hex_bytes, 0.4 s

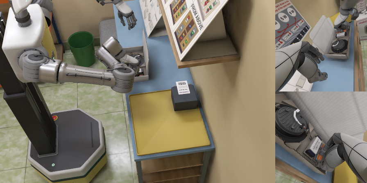R -111 1344 1232, -4 94 -34, 99 7 8, 7, tips 16 34 134, 17 67 135, 7 48 68, -11 47 60. L -140 1235 1555, 6 100 -6, -74 9 67, 40, tips 14 -23 134, 25 -79 136, 6 -79 136, -11 -79 132. Base. Camera 2170, -5 77 64, 100 6 0

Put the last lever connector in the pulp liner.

82A8008057F58DA7F5FFF8008008008008008008008008008008008007FC8058028008008009D7800800800800800800800800800800800800800800800
